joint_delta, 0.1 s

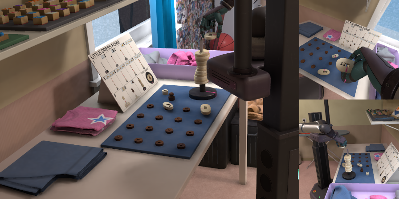R joints 69 85 93 87 -47 72 -28, 518 -64 314, -31 27 -91, 65 76 0, 32, tips 15 13 125, 15 76 125, 7 44 66, -10 42 59, -22 41 53. Torso joints 794. Base. Camera -1131 863 783, 87 -33 -37, -38 -92 -7

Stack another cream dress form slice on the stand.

R468478481462486425585485t500507500i501493499m500500500r499499500l500500500 T498
